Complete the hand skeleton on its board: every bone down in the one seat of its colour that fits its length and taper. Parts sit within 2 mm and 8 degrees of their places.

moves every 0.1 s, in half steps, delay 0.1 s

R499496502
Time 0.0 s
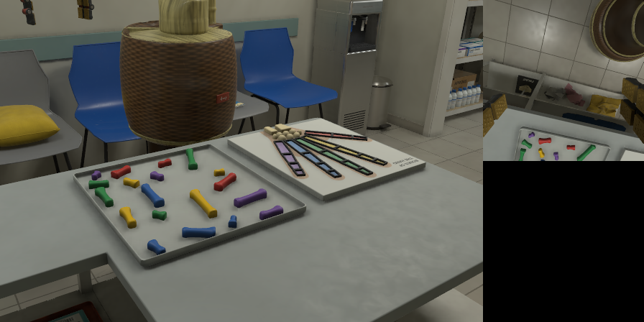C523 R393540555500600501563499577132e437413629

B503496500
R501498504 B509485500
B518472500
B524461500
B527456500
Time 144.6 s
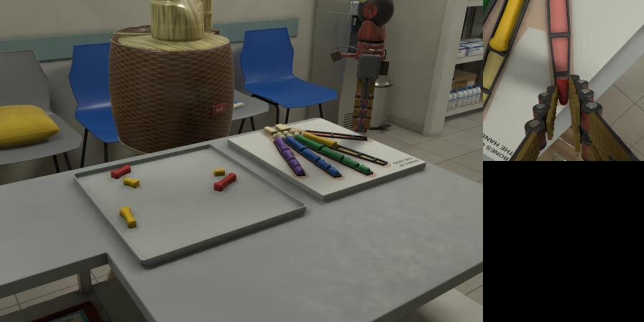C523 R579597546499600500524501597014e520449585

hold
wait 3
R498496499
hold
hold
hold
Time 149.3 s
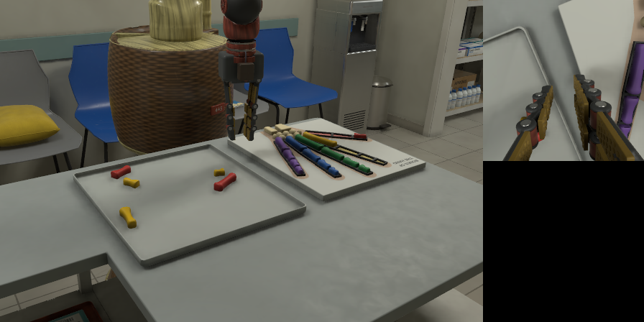C523 R499593515501600500597499523027e477436569

R405498463499538502500
R405496463499538502500
R405496463501538502500
R403496464501538502500
R403502464499538502500
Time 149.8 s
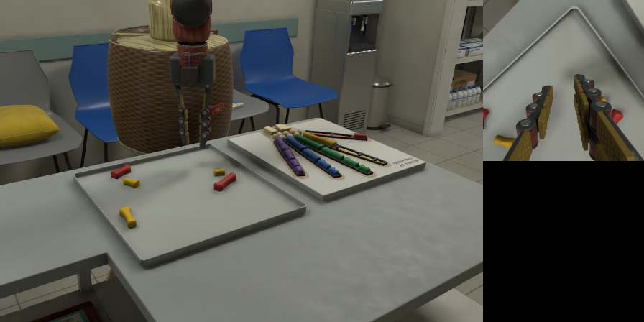C523 R471593505501600501599499485027e460438563

R403506464499536502500
R405512463498536501500
R410518464498536501500
R422522471499532502500
R436520478499526502500
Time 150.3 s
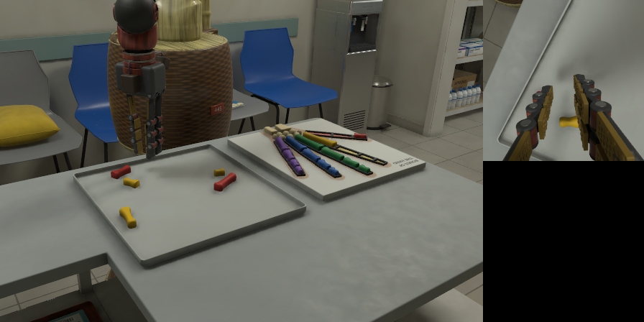C523 R447597495501600500588499453027e448443556

R457514485499518502500
R475510490499510502500
R489504497
hold
hold
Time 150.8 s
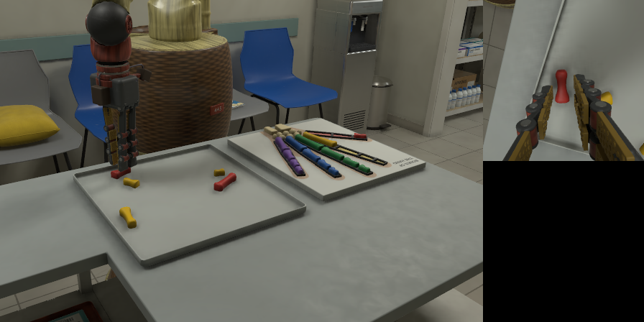C523 R438600492500600500582500443027e444446553

hold
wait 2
R501496504
hold
R501496504
R501496504
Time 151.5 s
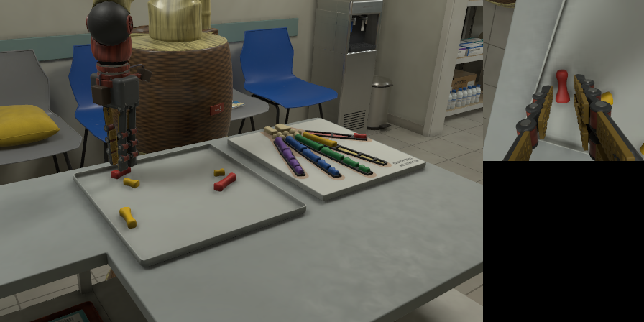C523 R438600492500600500582500443027e444446553

hold
hold
R501506504500502500500
R501516504
R501520504
R501514502
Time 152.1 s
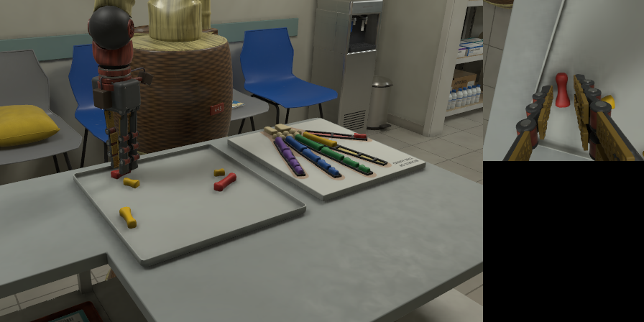C523 R439603492500600500582500443027e444448552

R499506502
hold
hold
R501496502500500500473
hold
hold
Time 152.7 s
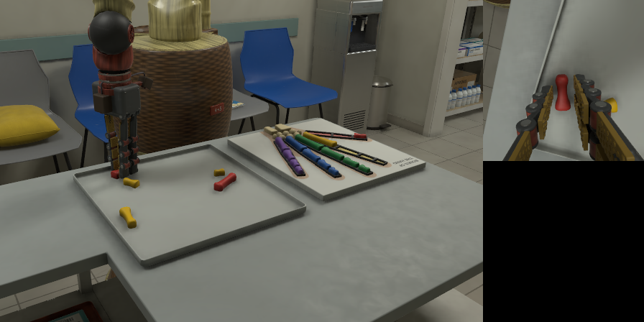C523 R439605492500600500582500443027e444449551

hold
hold
hold
hold
hold
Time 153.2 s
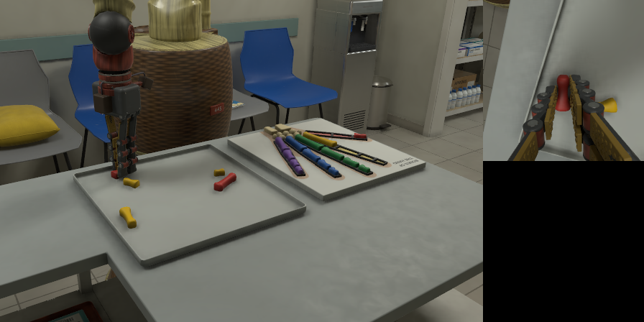C523 R439605492500600500582500443016e444449551

hold
hold
R499478502
R501460504
R510448508500504500500
